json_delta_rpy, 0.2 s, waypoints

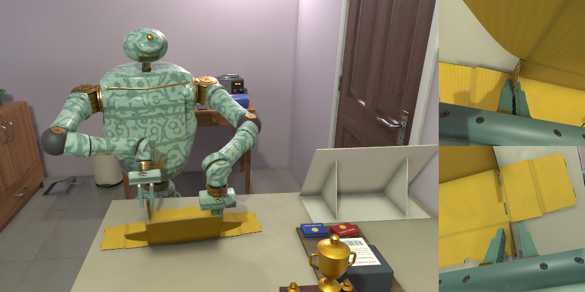R 407 -63 840, 46 -5 -89, -11 -99 0, 24. L 589 150 830, -1 0 -100, -10 -100 0, 2. Base. Camera 1532 -89 1490, -90 24 -37, 26 96 -2

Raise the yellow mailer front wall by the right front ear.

{"right": {"position": {"x": -16.6, "y": 1.6, "z": -3.3}, "rotation": {"roll": 0.1, "pitch": 1.4, "yaw": 0.0}}, "left": {"position": {"x": 0.2, "y": -0.3, "z": -0.2}, "rotation": {"roll": -0.2, "pitch": -0.5, "yaw": 0.1}, "grip": 0.00}, "base": {"forward": -0.1, "left": 0.2, "turn_left": 0.0}}
